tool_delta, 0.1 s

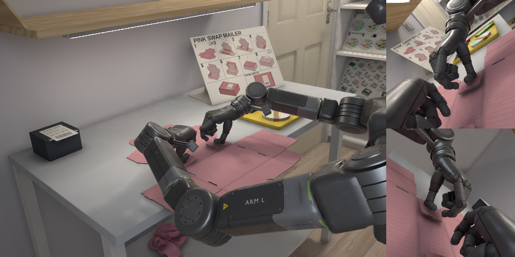R 28 529 1112, -43 88 -19, -80 -47 -38, 12, tips 16 28 106, 18 66 108, 6 44 74, -10 40 66, -21 39 60. L -35 529 1049, 19 88 43, -38 47 -80, 12, tips 15 -28 106, 17 -66 108, 6 -43 74, -10 -40 66, -21 -39 59. Base. Camera 549, -2 39 92, 100 5 0

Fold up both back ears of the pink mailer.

R492496480507502501516t502488501i499506499m500500500r500500500l500500500 L492504480493501500514t502512501i499494500m500500500r500500500l501500499 B500500500
